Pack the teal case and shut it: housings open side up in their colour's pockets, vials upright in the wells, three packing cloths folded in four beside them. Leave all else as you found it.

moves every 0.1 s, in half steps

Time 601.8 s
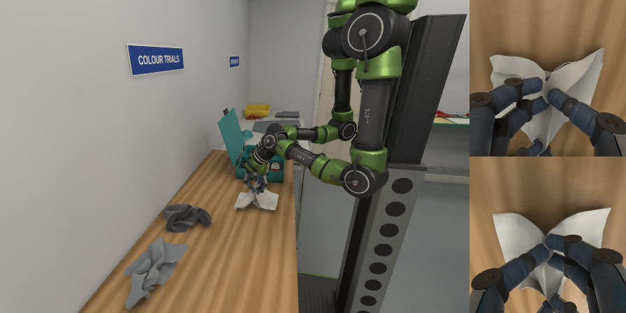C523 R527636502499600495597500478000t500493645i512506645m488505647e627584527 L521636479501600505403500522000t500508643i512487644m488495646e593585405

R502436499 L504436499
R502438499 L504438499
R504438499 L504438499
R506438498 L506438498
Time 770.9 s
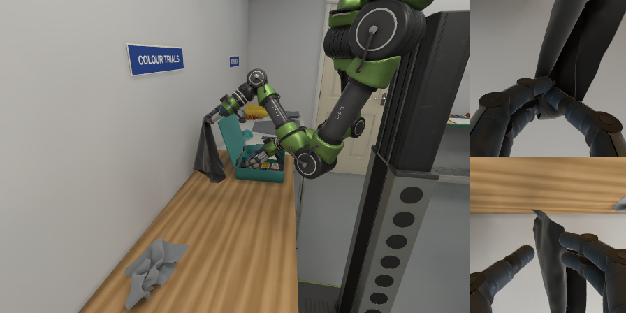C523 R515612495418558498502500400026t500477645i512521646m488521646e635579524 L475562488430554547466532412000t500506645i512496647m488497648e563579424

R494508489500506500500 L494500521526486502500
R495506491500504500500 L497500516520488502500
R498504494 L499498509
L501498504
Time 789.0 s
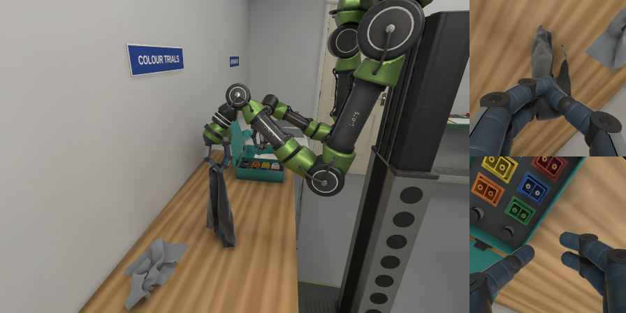C523 R531611540500600500546500411026t500477645i512521646m488521646e617585504 L486589432501600500404501473000t500505645i512497647m488496648e566583407

L514548550
L513548548
L512544544
L510534537
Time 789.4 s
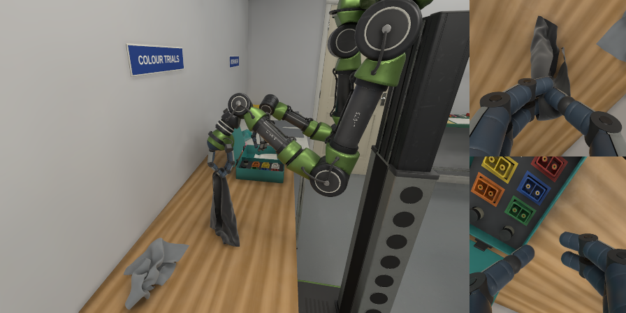C523 R531611540500600500546500411026t500477645i512521646m488521646e617585504 L488597440501600500404501473000t500505645i512497647m488496648e569584407

L508524525501500502500
hold
hold
L502500499
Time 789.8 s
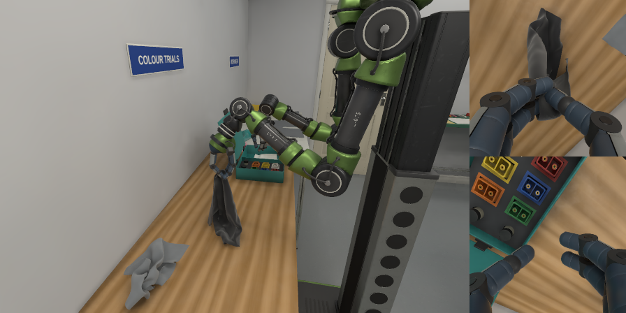C523 R531611540500600500546500411026t500477645i512521646m488521646e617585504 L489601444500600500404500473000t500505645i512497647m488496648e570584407

hold
hold
hold
hold
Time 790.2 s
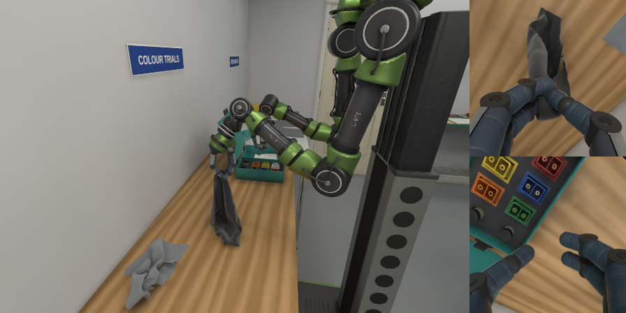C523 R531611540500600500546500411026t500477645i512521646m488521646e617585504 L489601444500600500404500473000t500505645i512497647m488496648e570584407

hold
hold
hold
hold
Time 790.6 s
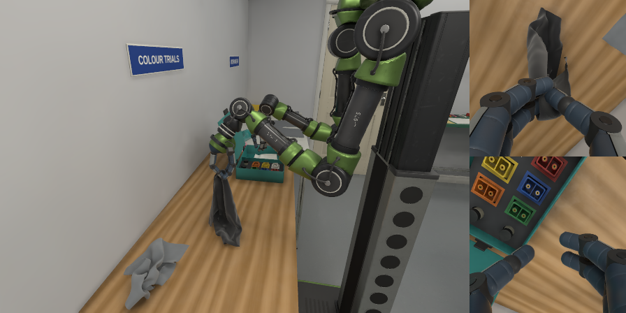C523 R531611540500600500546500411026t500477645i512521646m488521646e617585504 L489601444500600500404500473000t500505645i512497647m488496648e570584407

hold
L503508510
L505518522
L506532538
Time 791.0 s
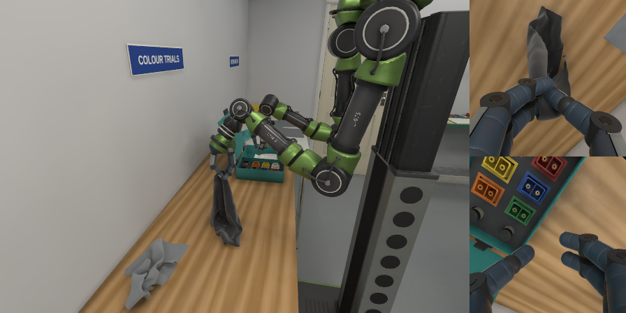C523 R531611540500600500546500411026t500477645i512521646m488521646e617585504 L489602446500600500404500473000t500505645i512497647m488496648e570584407

L507542548
L507548554
L506550559
L506552559
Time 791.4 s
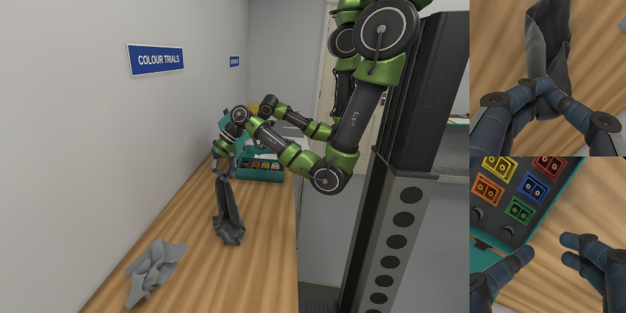C523 R531611540500600500546500411026t500477645i512521646m488521646e617585504 L489610455500600500404500473000t500505645i512497647m488496648e570584409

L506552559
L508552558
L508552558
L506552559
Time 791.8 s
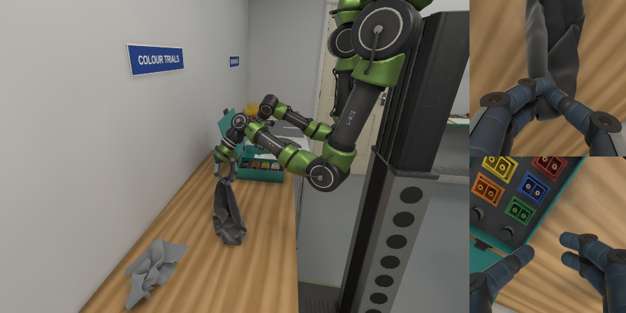C523 R531611540500600500546500411026t500477645i512521646m488521646e617585504 L490618464500600499404500473000t500505645i512497647m488496648e569583413

L506552559
L506552559
L506552557
L506552557
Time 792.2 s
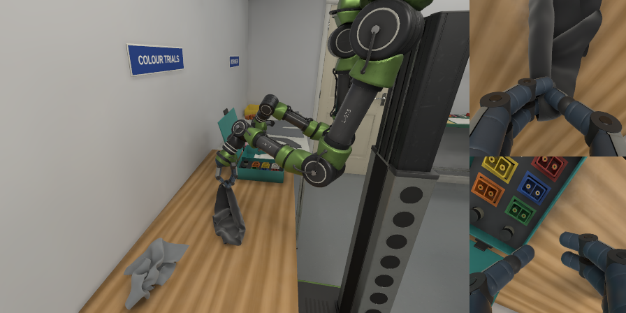C523 R531611540500600500546500411026t500477645i512521646m488521646e617585504 L491629475500600499404500473000t500505645i512497647m488496648e566582417

L506552557
L506552559
L506550559
L509548560
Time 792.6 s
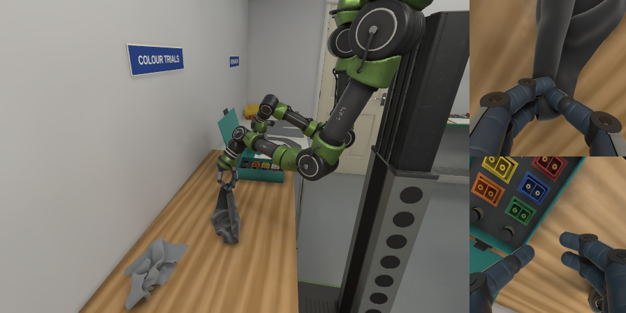C523 R531611540500600500546500411026t500477645i512521646m488521646e617585504 L492637484500600500404500473000t500505645i512497647m488496648e563580424

L509546560
L509544562
L509542562
L509534554
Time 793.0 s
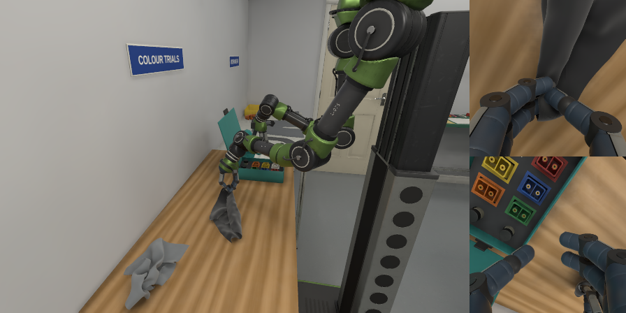C523 R531611540500600500546500411026t500477645i512521646m488521646e617585504 L493646497500600499404500473000t500505645i512497647m488497648e560576432

L509526541
L505514523
hold
hold
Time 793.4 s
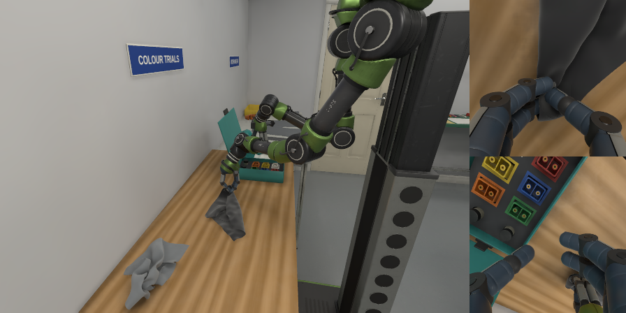C523 R531611540500600500546500411026t500477645i512521646m488521646e617585504 L494650502500600500404500473000t500505645i512497647m488497648e558573437

hold
hold
hold
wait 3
L502506499t500482489i500514492m500517490
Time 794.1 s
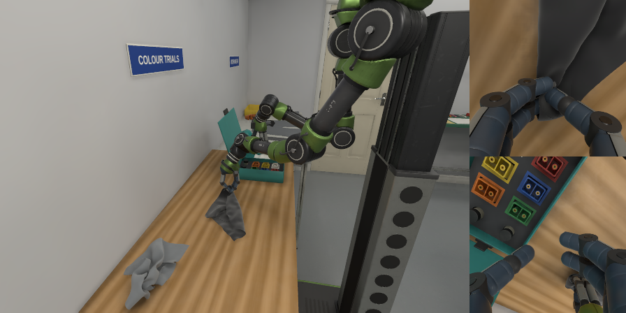C523 R531611540500600500546500411026t500477645i512521646m488521646e617585504 L494650502500600500404500473000t500505645i512497647m488497648e558573437

L503514503t500495495i500502496m500504495
L504520507t500510499i500488499m500488498
L505520509t500515501i500484500m500486499
Lt500517502i500483501m500483500
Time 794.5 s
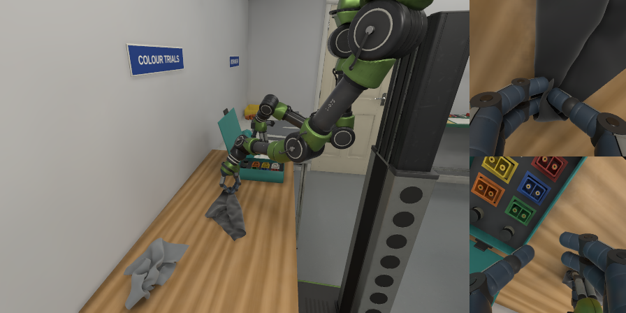C523 R531611540500600500546500411026t500477645i512521646m488521646e617585504 L494653503500600500404500473005t500512644i512489645m488490646e557572439

L503506503t500510502i500489501m500489501
Li500496500m500495500
Lm500499500
Lt500499500i500501500
L501498497
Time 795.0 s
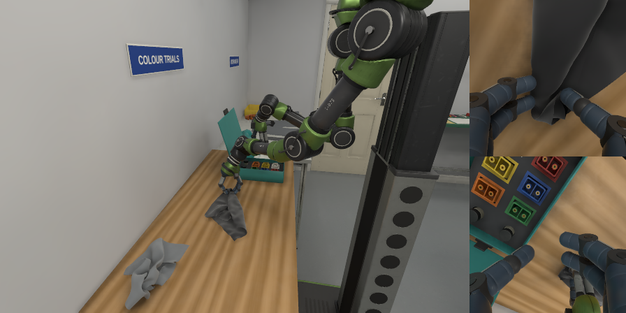C523 R531611540500600500546500411026t500477645i512521646m488521646e617585504 L494654504500600500404500473025t500522646i512480646m488480646e557572440

hold
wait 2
Rt500501500i500499500m500499500 L500482500
Rt500505499i500496499m500496499 L501462502
Rt500501500i500499500m500499500 L499436504
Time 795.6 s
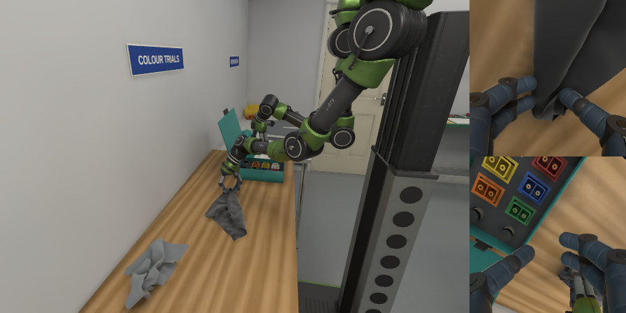C523 R531611540500600500546500411025t500478645i512520646m488520646e617585504 L494651504500600500404500473024t500521646i512480646m488480646e557572439

Rt500505499i500496499m500496499 L499422503
R501498497501496502500t500499501i500501501m500501501 L500424500500498500500
R499498496501494502500 L501436491499496498500
R493500492500488500500 L504450473499490498500
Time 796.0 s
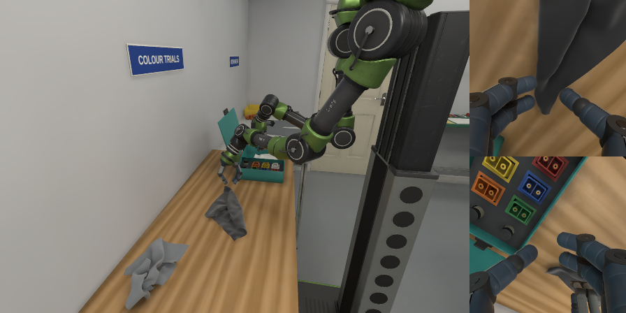C523 R530611540500600500548500412022t500480645i512519647m488519646e618585504 L494639505500600500404500472024t500521646i512480646m488480646e558573438

R486502488502484499500 L504458453500486500500
R476504483502480499500i500501500 L504464427500484500500
R467504477500478500500 L505468410500484500500
R462504472500478500500 L507474397500484500500
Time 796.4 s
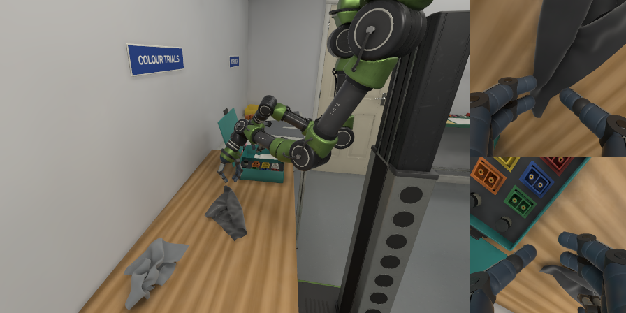C523 R528612538500600500555500417023t500479646i512519647m488520647e616585505 L494633497500600500406500465024t500521646i512480646m488480646e561577430

R459506469501478502500 L508478394500484500500
R458508467501478502500 L508486399498484501500
R458508467501476502500 L508492407498482501500
R457510463500474500500 L508496413498482501500
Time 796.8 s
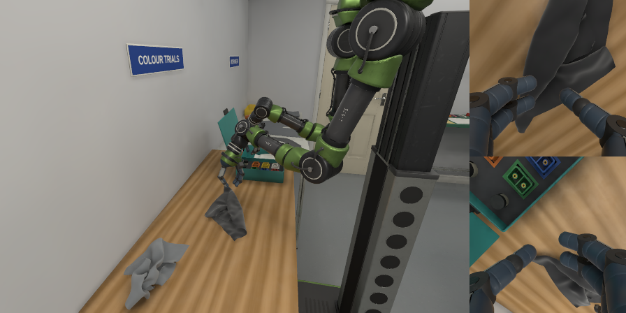C523 R520613533500600501566501425023t500479646i512520647m488520647e612585506 L495630479500600501410500456024t500521646i512480646m488480646e566581419

R455512458500470500500 L506498418500482500500
R451514451498470501500 L506500420499482498500
R447516446499468503500 L507502422499482498500
R443520440498468501500 L507504422500482500500
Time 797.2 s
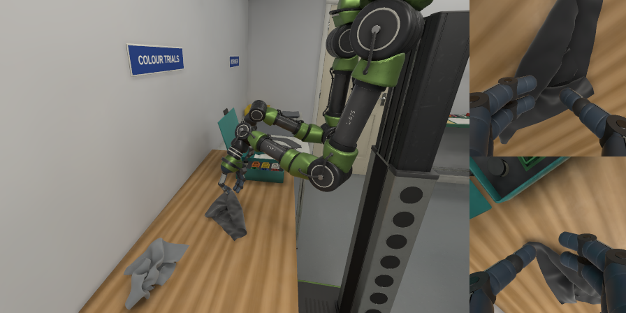C523 R511616525500600500579500439023t500479646i512520647m488520647e607585507 L496630464501600501416501446024t500521646i512480646m488480646e571584412

R441520435500468500500 L507504422498482501500
R443522432500468500500 L505504425498482501500
R441522428501468502500 L505504429498482501500
R441524428499468503500 L507504435500482500500
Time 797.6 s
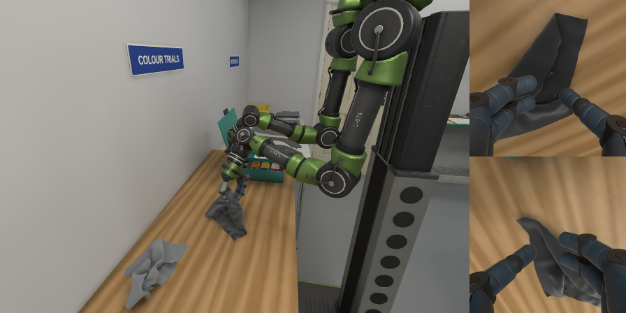C523 R502619516500600501588500453023t500479646i512520647m488520647e600585507 L497630453500600500421500438024t500521646i512480646m488480646e575585406

R443526428499468503500 L506504441500482500500
R448526428498468501500 L506506448500482500500
R450526430498470501500 L504506455500482500500
R455526430498472501500 L504508459500484500500
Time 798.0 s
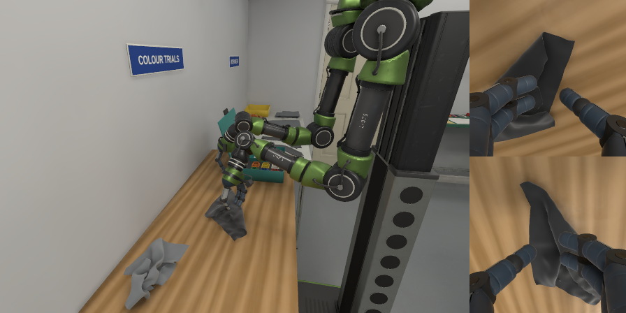C523 R492624503500600500596500471023t500479646i512520647m488520647e592584505 L497631443500600501429501430024t500521646i512480646m488480646e579585402

R457526432501476502500 L506508465498488501500
R459528431501478502500 L505510469498492501500
R461528431501480502500 L506512473498494501500
R463530430498480501500 L504514473500494500500
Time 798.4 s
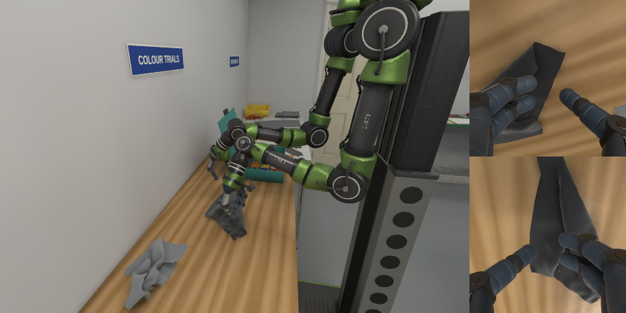C523 R484629492500600501599500485023t500479646i512520647m488520647e585583503 L498633437500600500434500425024t500521646i512480646m488480646e581585401

R465530429498480501500 L505516475500492500500
R467532429498480501500 L504518480500492500500
R469532430498480501500 L504518486500494500500
R475528441498484501500 L503516491500496500500
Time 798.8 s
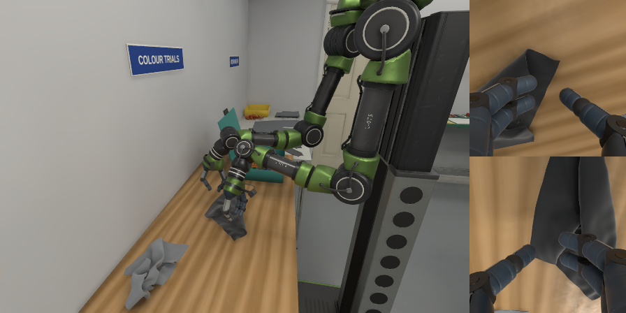C523 R477634479500600500600500497023t500479646i512520647m488520647e578580499 L498636433500600500437500422024t500521646i512480646m488480646e582585400

R481522454501486502500 L502512493500496500500
R490512474
R498506488
hold
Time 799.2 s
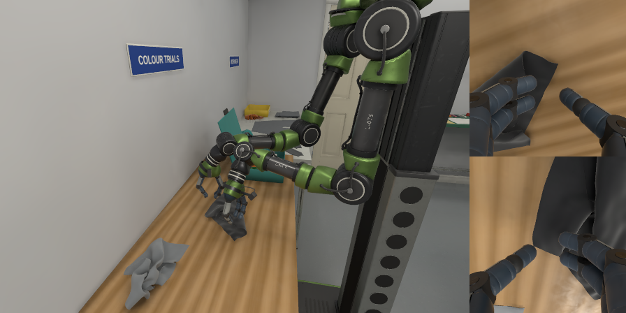C523 R474638472500600501600500504023t500479646i512520647m488520647e575579497 L498638431501600500439501421024t500521646i512480646m488480646e582585399

R502498499498500501500
hold
hold
hold
hold
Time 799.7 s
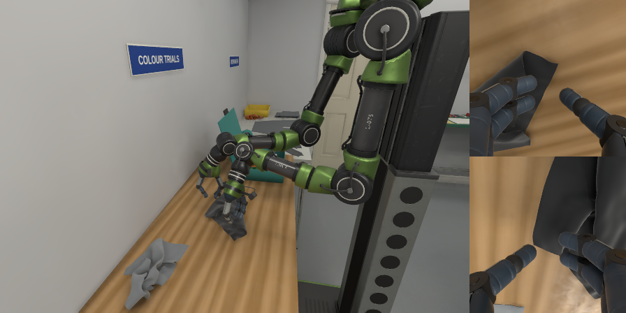C523 R474638472499600500600501504023t500479646i512520647m488520647e575579497 L498638431501600500439501421024t500521646i512480646m488480646e582585400

hold
L503498503
hold
hold
L503500501
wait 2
